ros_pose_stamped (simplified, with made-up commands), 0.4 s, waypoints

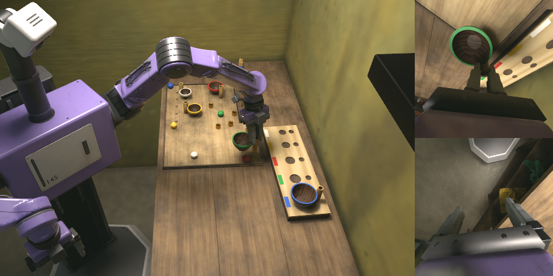R 355 -161 182, 0 0 -100, 0 100 0, 94. L 359 575 130, 25 -7 -97, 23 97 -1, 19. Base. Camera 930 -194 1058, -52 49 -70, 68 73 0
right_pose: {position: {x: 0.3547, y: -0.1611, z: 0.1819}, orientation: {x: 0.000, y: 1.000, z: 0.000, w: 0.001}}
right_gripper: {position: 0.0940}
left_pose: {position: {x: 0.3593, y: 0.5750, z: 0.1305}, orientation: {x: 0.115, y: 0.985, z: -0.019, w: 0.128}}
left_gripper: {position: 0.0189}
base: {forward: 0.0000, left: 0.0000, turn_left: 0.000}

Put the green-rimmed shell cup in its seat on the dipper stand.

right_pose: {position: {x: 0.3547, y: -0.1611, z: 0.1817}, orientation: {x: 0.000, y: 1.000, z: 0.000, w: 0.000}}
left_pose: {position: {x: 0.5114, y: 0.6251, z: 0.1298}, orientation: {x: -0.066, y: 0.989, z: 0.007, w: 0.134}}
left_gripper: {position: 0.0000}
